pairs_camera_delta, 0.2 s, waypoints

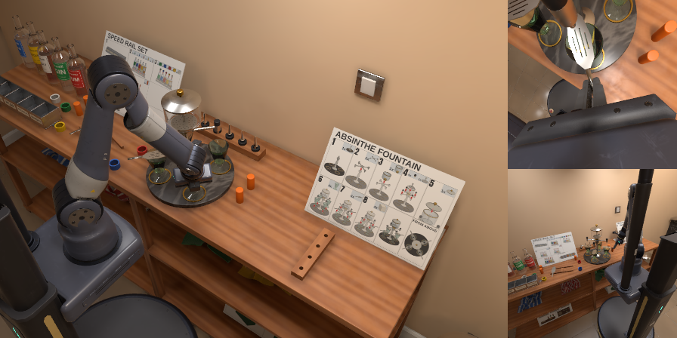R -190 53 1572, -9 35 93, 98 -15 15, 7. Base. Camera 1290, 0 -71 -71

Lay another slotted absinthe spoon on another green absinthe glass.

position x=-1 y=+0 z=+0 grip=-7 | base forward=+0 left=+0 turn_left=+0.0
